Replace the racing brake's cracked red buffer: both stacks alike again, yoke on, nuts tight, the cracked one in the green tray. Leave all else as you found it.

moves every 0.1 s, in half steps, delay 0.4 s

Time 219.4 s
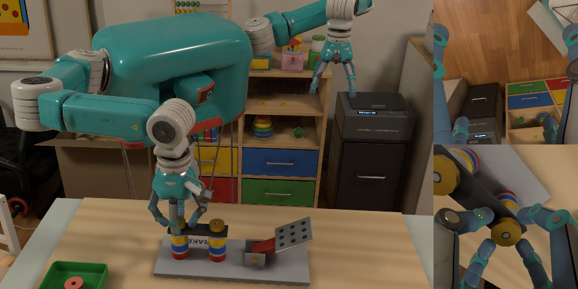C530 R483640432500600500400500507038t500474623i525500623m500525623r475500623e416589461 L582621553500600500415500447126t500573623i573500623m500427623r427500623e608579619

R499496502500396500500
R499496502500396500500
R499498502500396500500
R499498502500396500500e500500500
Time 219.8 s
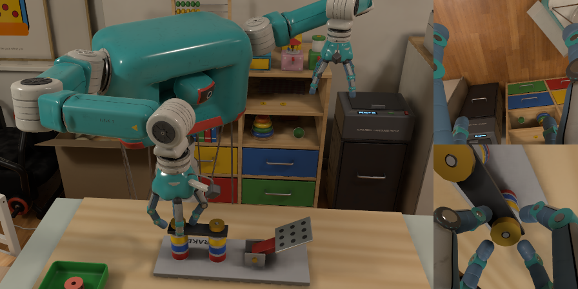C530 R483640432500600500403500475041t500473623i527500623m500527623r473500623e416590461 L582621553500600500415500447126t500573623i573500623m500427623r427500623e608579619

R499498502500396500500
R499496502500396500500
R499498502502396501500
R500496500500396500500
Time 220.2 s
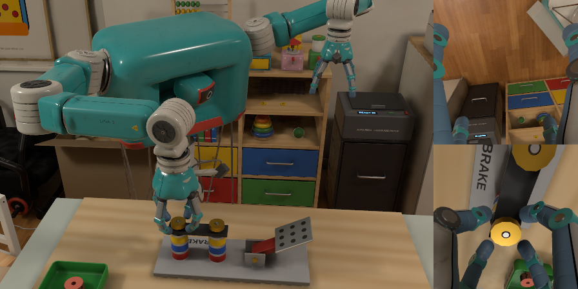C530 R483640432500600500450500413041t500473623i527500623m500527623r473500623e416591460 L582621553500600500415500447126t500573623i573500623m500427623r427500623e608579619

R499496502501396498500e499500497
R499498502500396500500
R499496502500396500500
R499496502500396500500
